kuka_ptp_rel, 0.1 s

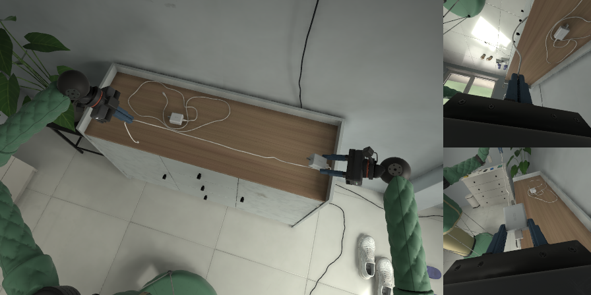R joints 82 72 -71 91 151 -78 107, 754 -435 1049, -1 92 -38, 100 1 0, 44. L joints 90 60 -62 109 117 -87 -30, 696 256 1120, 7 -55 -83, 99 10 1, 2. Torso joints 505. Camera 321 -218 2011, 37 14 -92, 29 -96 -2

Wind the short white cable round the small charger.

R: PTP_REL {A1 -0.35, A2 0.23, A3 -0.55, A4 0.98, A5 -2.17, A6 2.56, A7 1.30}
R: GRIP(34.0)
L: PTP_REL {A1 1.49, A2 -0.60, A3 0.64, A4 -0.42, A5 1.04, A6 -1.04, A7 1.41}
L: GRIP(3.1)
